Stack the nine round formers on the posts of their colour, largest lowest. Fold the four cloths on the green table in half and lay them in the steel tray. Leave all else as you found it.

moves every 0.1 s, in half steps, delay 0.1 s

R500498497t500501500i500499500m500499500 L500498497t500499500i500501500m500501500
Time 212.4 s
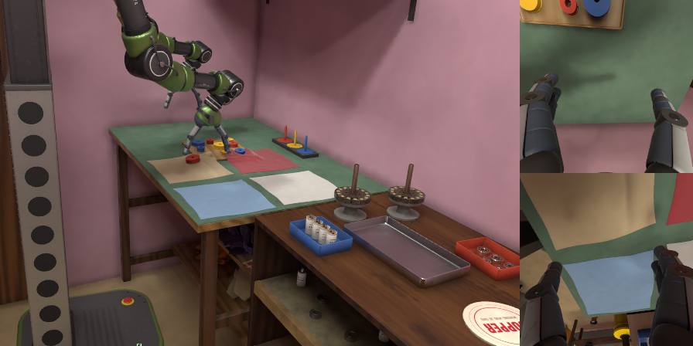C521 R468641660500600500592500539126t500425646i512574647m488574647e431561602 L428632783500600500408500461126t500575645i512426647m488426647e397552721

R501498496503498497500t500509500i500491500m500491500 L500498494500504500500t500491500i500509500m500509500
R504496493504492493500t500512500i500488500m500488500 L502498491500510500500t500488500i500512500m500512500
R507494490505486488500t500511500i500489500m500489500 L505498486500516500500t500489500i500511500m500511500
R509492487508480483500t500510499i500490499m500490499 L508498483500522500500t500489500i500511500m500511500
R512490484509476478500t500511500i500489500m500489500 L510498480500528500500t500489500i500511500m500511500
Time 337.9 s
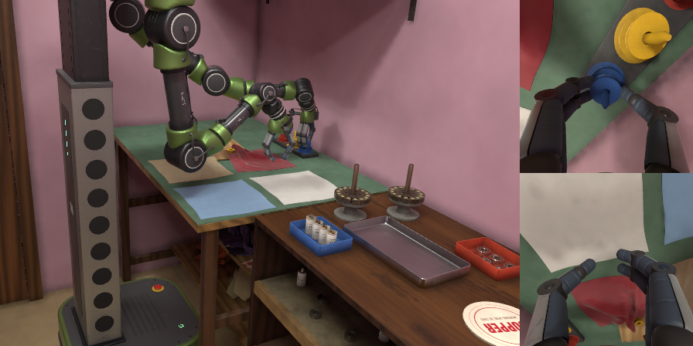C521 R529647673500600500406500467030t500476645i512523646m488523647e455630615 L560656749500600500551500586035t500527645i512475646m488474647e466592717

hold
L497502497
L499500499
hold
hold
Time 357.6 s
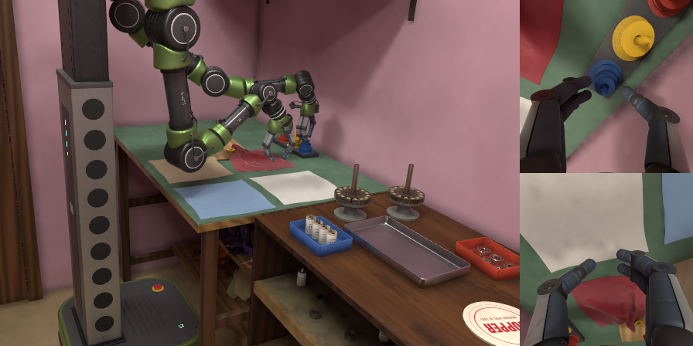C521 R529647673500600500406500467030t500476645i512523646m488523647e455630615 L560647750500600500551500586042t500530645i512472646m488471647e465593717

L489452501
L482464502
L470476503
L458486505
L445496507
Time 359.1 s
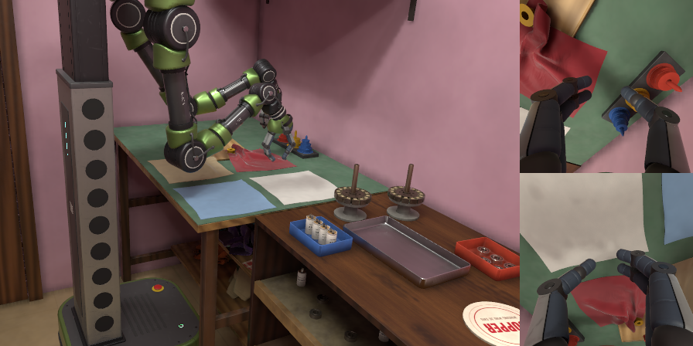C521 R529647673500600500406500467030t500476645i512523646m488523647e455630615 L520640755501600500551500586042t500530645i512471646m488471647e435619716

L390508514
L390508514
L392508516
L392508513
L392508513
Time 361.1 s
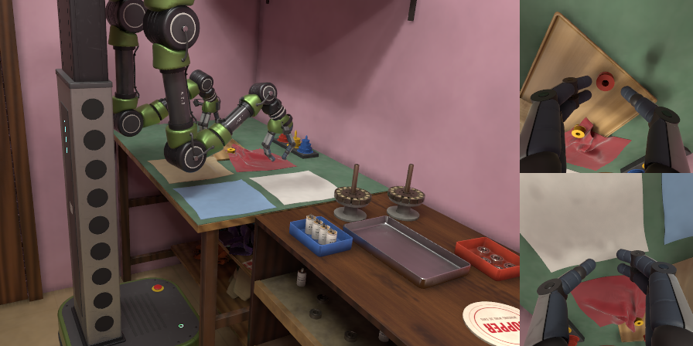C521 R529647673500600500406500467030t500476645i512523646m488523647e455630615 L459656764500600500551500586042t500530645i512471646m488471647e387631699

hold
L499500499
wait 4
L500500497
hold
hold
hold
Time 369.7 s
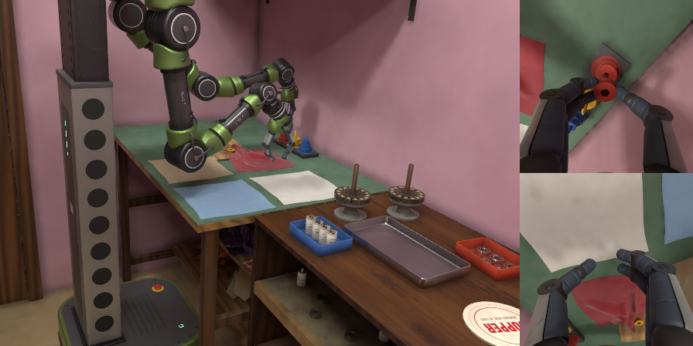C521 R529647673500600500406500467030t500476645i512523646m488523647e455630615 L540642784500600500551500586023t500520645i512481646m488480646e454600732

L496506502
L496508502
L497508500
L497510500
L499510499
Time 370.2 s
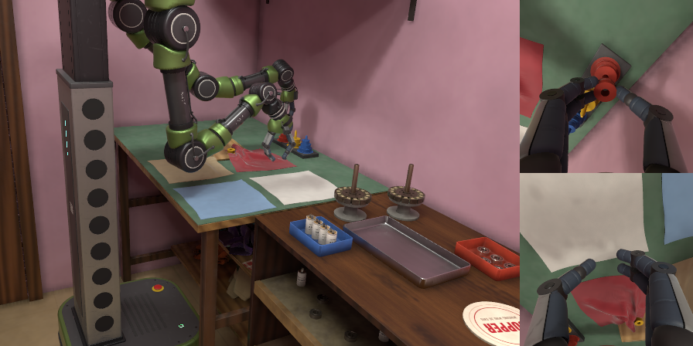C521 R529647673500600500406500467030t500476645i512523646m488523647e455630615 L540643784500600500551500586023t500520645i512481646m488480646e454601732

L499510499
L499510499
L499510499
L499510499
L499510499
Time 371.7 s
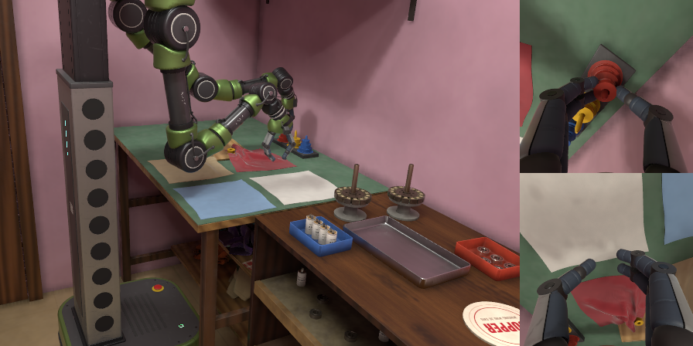C521 R529647673500600500406500467030t500476645i512523646m488523647e455630615 L540651784500600500551500586023t500520645i512481646m488480646e453602732

L499502499
hold
hold
hold
Lt500491498i500507498m500508498
Lt500497499i500502499m500503499
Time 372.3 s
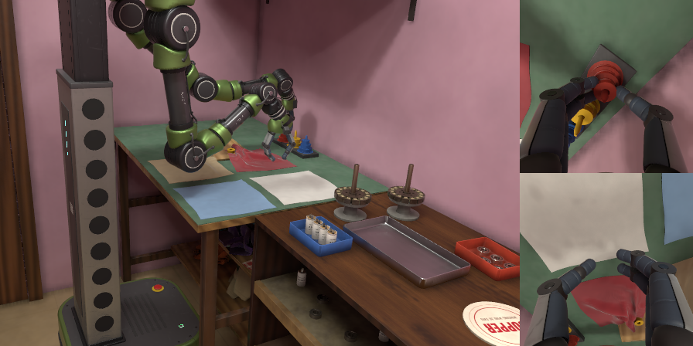C521 R529647673500600500406500467030t500476645i512523646m488523647e455630615 L540653784500600500551500586023t500520645i512481646m488480646e453602732

Lt500501500i500499500m500499500
Lt500502500i500498500m500498500
Lt500503500i500497500m500497500
Lt500504500i500496500m500496500
Lt500506500i500494500m500494500
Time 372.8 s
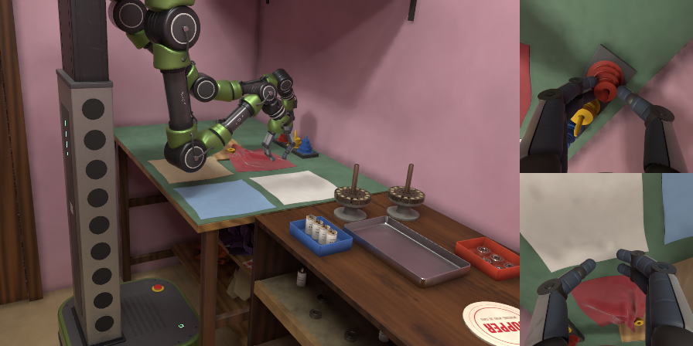C521 R529647673500600500406500467030t500476645i512523646m488523647e455630615 L540653784500600500551500586028t500523645i512478646m488478646e453602732

hold
hold
hold
hold
L497492500
L497482500
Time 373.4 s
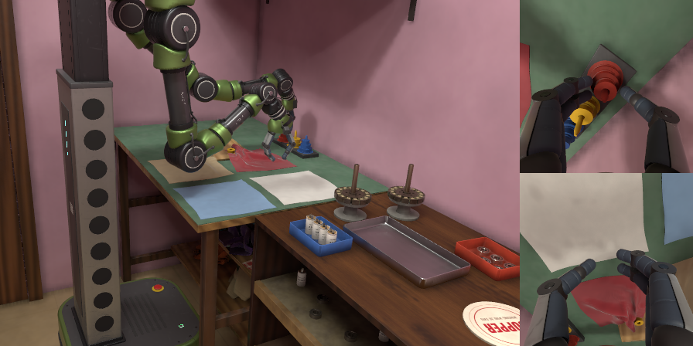C521 R529647673500600500406500467030t500476645i512523646m488523647e455630615 L540653784500600500551500586040t500529645i512472646m488472646e453602732

L499468499
L499456499
L497448497
L497446497
L494452495
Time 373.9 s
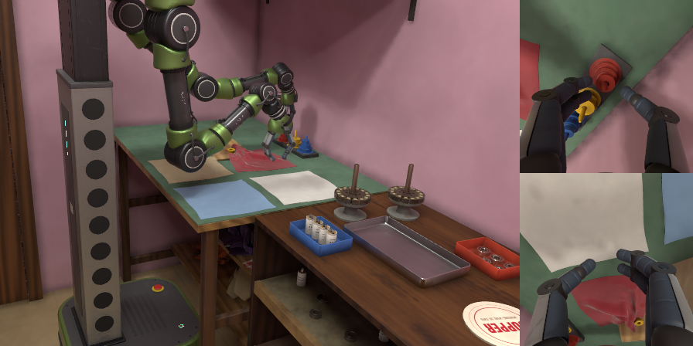C521 R529647673500600500406500467030t500476645i512523646m488523647e455630615 L540646784500600500551500586040t500529645i512472646m488472646e453601732

L491460489
L486474482500502500500
L482486475500504500500
L474498466500506500500
L468506458500506500500
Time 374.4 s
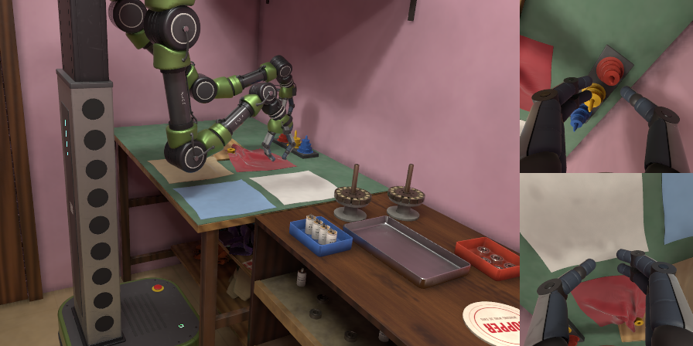C521 R529647673500600500406500467030t500476645i512523646m488523647e455630615 L538639781500600500552500585040t500529645i512472646m488472646e452603731

L457516446500506500500
L451520437501508501500
L444526428501510501500
L440526420499510501500
L440528420499510501500
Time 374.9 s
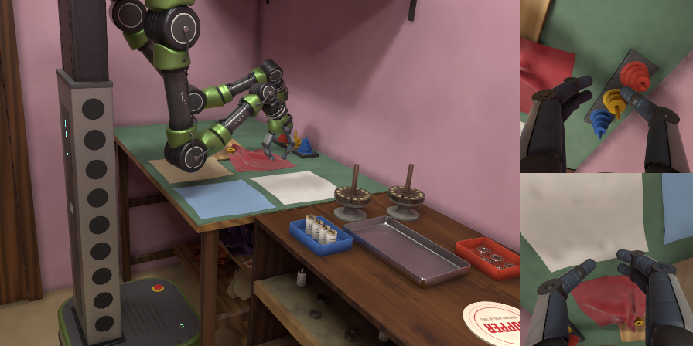C521 R529647673500600500406500467030t500476645i512523646m488523647e455630615 L528643769500600501557499582040t500529645i512472646m488472646e443612724

L442526424499510501500
L447524431500510500500
L453522439500508500500
L460524448499508501500
L467530459499506501500
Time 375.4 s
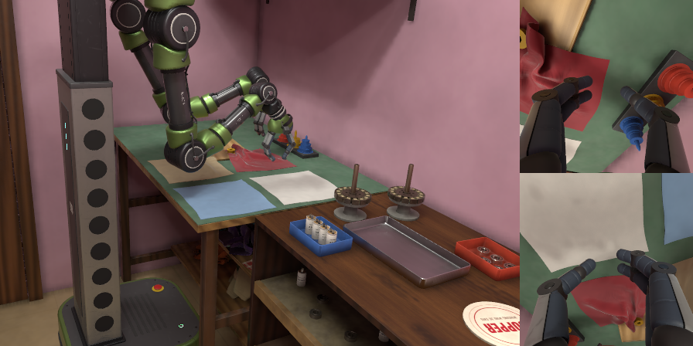C521 R529647673500600500406500467030t500476645i512523646m488523647e455630615 L517648753500600501563499578040t500529645i512472646m488472646e429622715

L476536470
L483542480500502500500
L489542488
L495538493
L497528497
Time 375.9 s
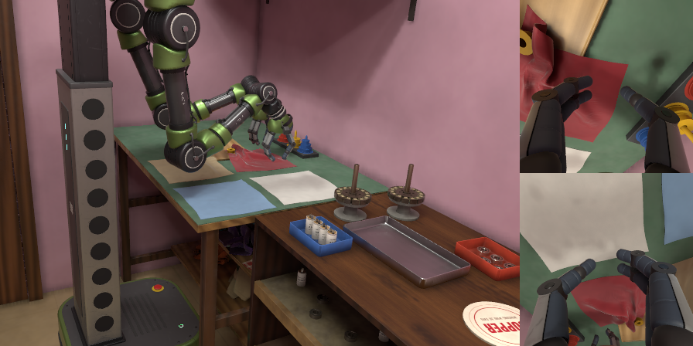C521 R529647673500600500406500467030t500476645i512523646m488523647e455630615 L513656748500600501565500576040t500529645i512472646m488472646e422625711

L499520499
hold
L499504499
hold
hold
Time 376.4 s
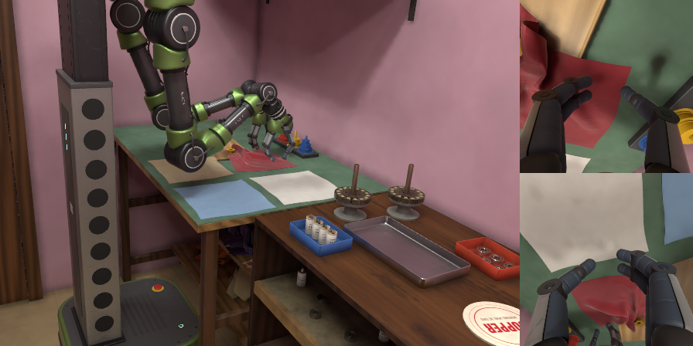C521 R529647673500600500406500467030t500476645i512523646m488523647e455630615 L513660748500600501565500576040t500529645i512472646m488472646e421626711

hold
Lt500496500i500504500m500504500
L500502500t500490500i500505500m500510500
L500506500t500495500m500505500
L500510500t500495500i500505500m500505500
L500512500t500497500i500505500m500504500
L501512501
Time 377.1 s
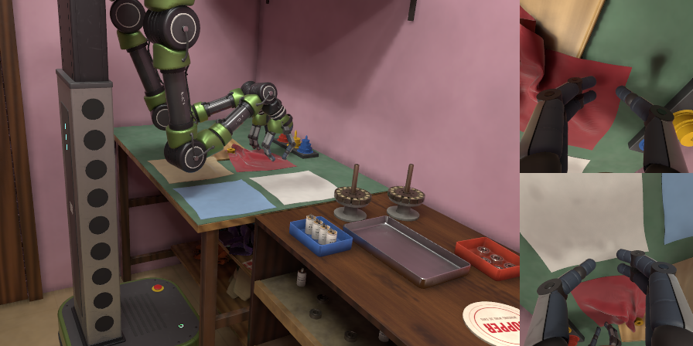C521 R529647673500600500406500467030t500476645i512523646m488523647e455630615 L513661748500600501565500576026t500522645i512478646m488479647e421626711

L501512501t500497499m500503499
L500508500t500499500m500501500
L499506499i500501500
L497506500
hold
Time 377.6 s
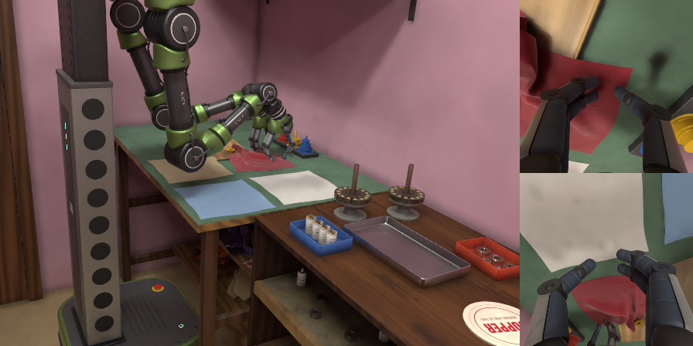C521 R529647673500600500406500467030t500476645i512523646m488523647e455630615 L513664748500600500565500576021t500519645i512481646m488482646e421626711

L497504500
L499504499
L499506499
hold
L499498499
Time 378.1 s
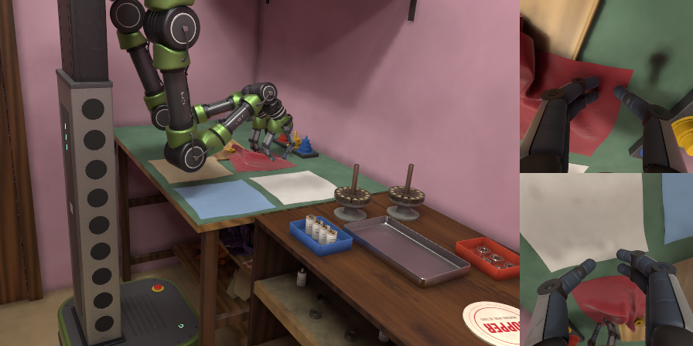C521 R529647673500600500406500467030t500476645i512523646m488523647e455630615 L513665748500600501565500576020t500519645i512482646m488482646e420626711

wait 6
L500500500
L500502500
L500504500
L501504501
L507504504
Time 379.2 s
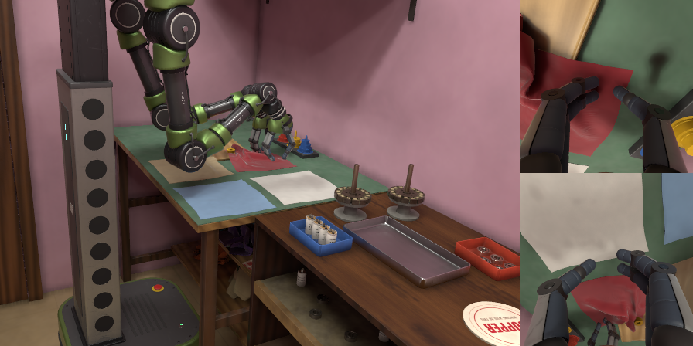C521 R529647673500600500406500467030t500476645i512523646m488523647e455630615 L513665748500600501565500576020t500519645i512482646m488482646e421626711

L512504505
L517502508
L520502510t500502501
L523502510
L525502511i500501501
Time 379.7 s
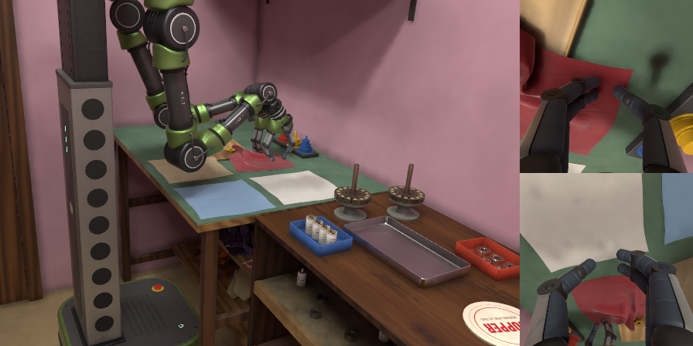C521 R529647673500600500406500467030t500476645i512523646m488523647e455630615 L516665749500600500565500576020t500518645i512482646m488481647e423625712

L525502511
L525502511
L526502513t500502501
L526502513
L526502513i500502499
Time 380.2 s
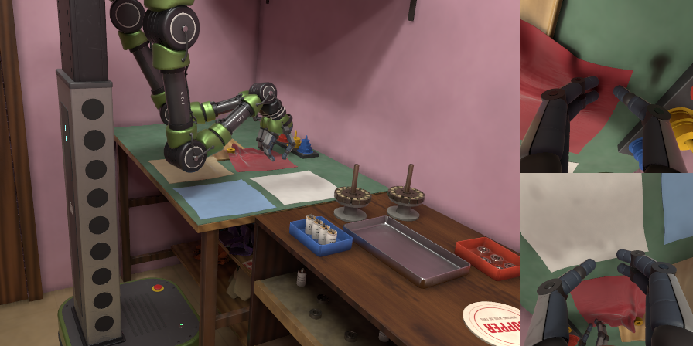C521 R529647673500600500406500467030t500476645i512523646m488523647e455630615 L522665752499600500565500576021t500519646i512481647m488482647e429623714

L525502511t500502500i500502499
L525502511
L525502511
L522502512i500501500
L520502510
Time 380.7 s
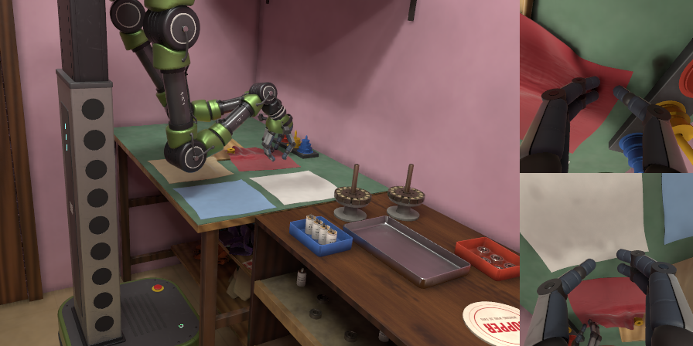C521 R529647673500600500406500467030t500476645i512523646m488523647e455630615 L527665754500600501565500576020t500519645i512482646m488482647e434620715

L517502508
L513502506t500503501
L510502504
L507502504
hold
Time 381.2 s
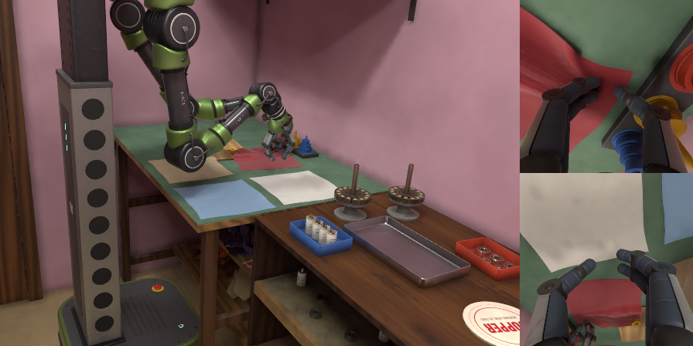C521 R529647673500600500406500467030t500476645i512523646m488523647e455630615 L531665756500600501565500576020t500519645i512483646m488482647e438618717

Li500499500
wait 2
L499492499t500509501i500493500m500493500
L499486499t500517500i500486500m500486500
L497474500t500518500
L494464497t500507499i500493500m500493500
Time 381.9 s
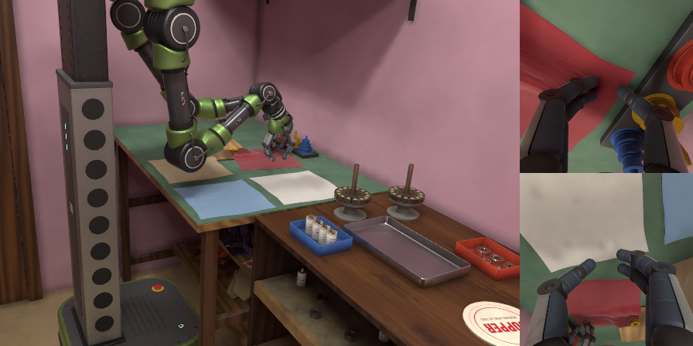C521 R529647673500600500406500467030t500476645i512523646m488523647e455630615 L532664756500600501565500576027t500523646i512479646m488479647e438617717

L487460494t500498500m500499500
L480464490500502500500t500495500
L470474486500504500500i500501500
L461482484500506500500
L449486479500508500500
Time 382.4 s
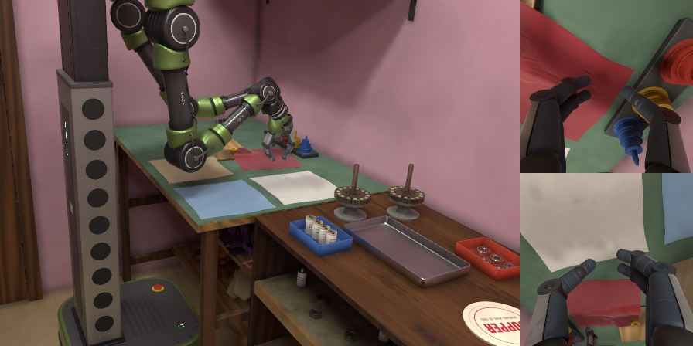C521 R529647673500600500406500467030t500476645i512523646m488523647e455630615 L529657755500600501566499575044t500531646i512470646m488470647e436618716

L439490475500508500500
L430492470499510501500
L426494469499510501500
L423492466499510501500
L423492466500510500500
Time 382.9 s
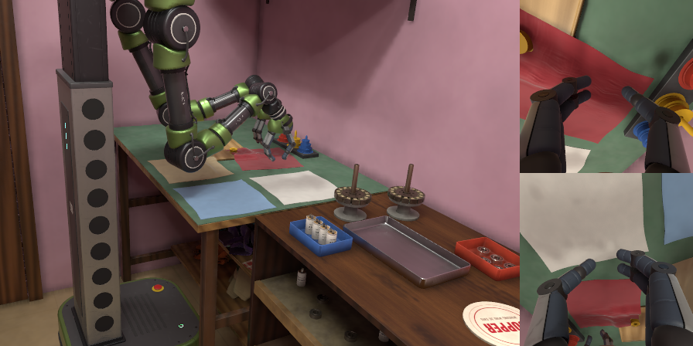C521 R529647673500600500406500467030t500476645i512523646m488523647e455630615 L516655750500600500570500571044t500531646i512471646m488470647e425624712

L423492466500510500500
L425494467500510500500
L426494469499510501500
L430494470499510501500
L438494471499508501500
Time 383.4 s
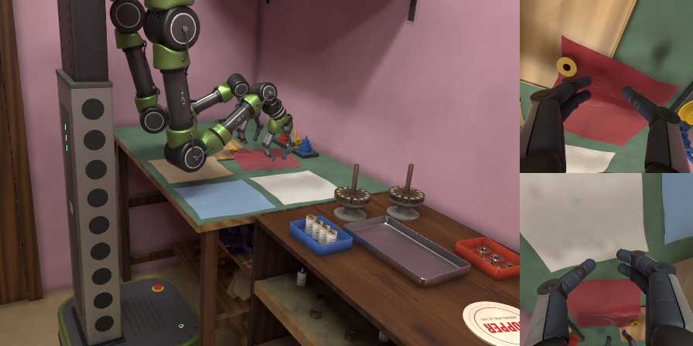C521 R529647673500600500406500467030t500476645i512523646m488523647e455630615 L502654743501600501575499566044t500531646i512471646m488470647e409629708

L445496475500508500500
L455498478
L464502484499506501500
L474508487
L481514491
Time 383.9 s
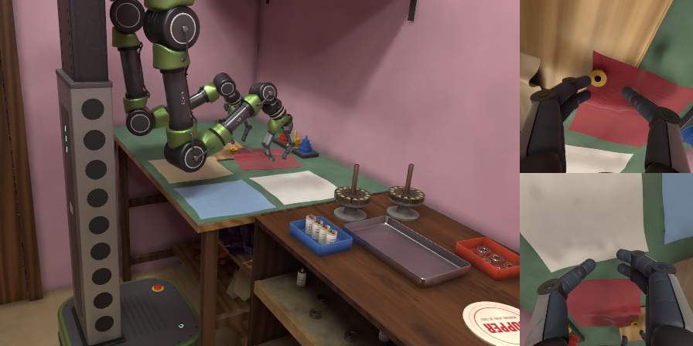C521 R529647673500600500406500467030t500476645i512523646m488523647e455630615 L489653738500600500579500561044t500531646i512471646m488470647e398631704

L488516495
L494514497
hold
hold
hold
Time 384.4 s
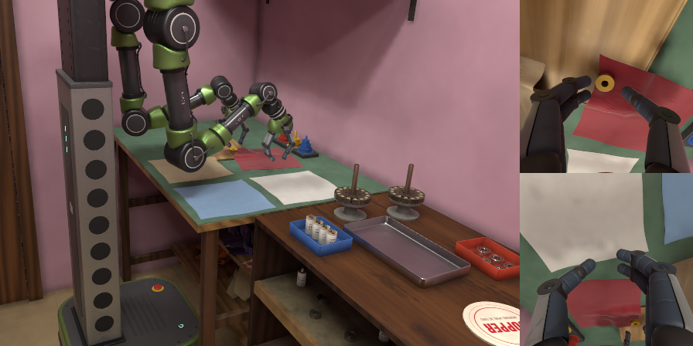C521 R529647673500600500406500467030t500476645i512523646m488523647e455630615 L486656736500600500580500561044t500531646i512471646m488470647e395631703

L499500499
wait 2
L499502499
L499506499503500500500
L499510499504500501500
L500512497
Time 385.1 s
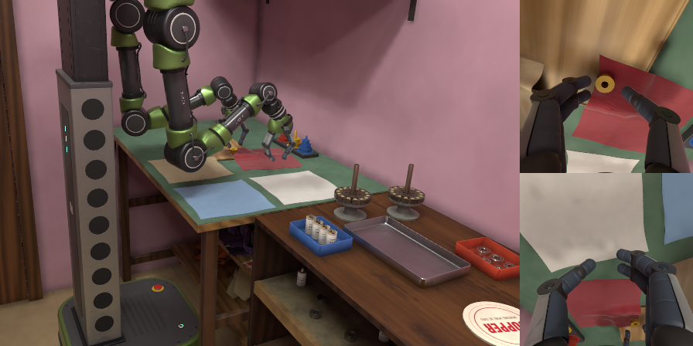C521 R529647673500600500406500467030t500476645i512523646m488523647e455630615 L486657736500600500579500561044t500531646i512471646m488470647e395631703

L500512497
L499512499
L497512500
L497512500
L497512500
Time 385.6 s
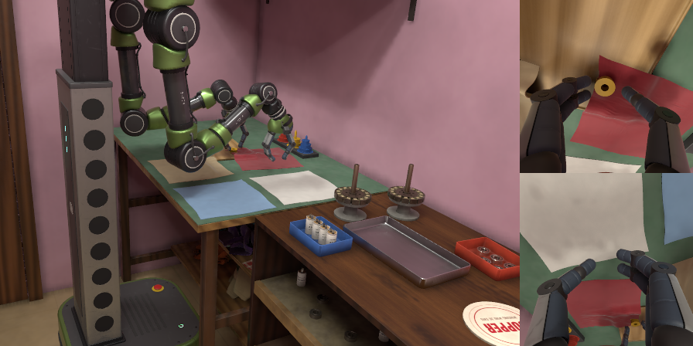C521 R529647673500600500406500467030t500476645i512523646m488523647e455630615 L487660736499600502580500561044t500531646i512471646m488470647e394631703

L499510499
L499510499
L499508499
L497506500
L497504500
